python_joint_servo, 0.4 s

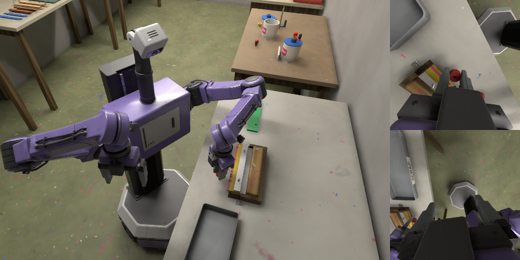R joints 165 57 57 104 73 149 -150, 360 -280 227, 0 0 -100, -72 -69 0, 94. L joints 115 26 86 99 75 115 110, 442 38 58, 0 0 -100, -97 24 0, 26. Torso joints 551. Base. Camera 822 -431 871, -53 48 -70, 66 75 1
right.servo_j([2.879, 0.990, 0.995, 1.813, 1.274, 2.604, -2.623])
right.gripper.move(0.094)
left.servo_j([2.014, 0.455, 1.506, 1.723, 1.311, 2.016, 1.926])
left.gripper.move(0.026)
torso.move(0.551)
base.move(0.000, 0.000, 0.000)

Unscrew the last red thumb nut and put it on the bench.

left.servo_j([1.957, 0.467, 1.465, 1.786, 1.307, 1.910, 1.587])
left.gripper.move(0.000)
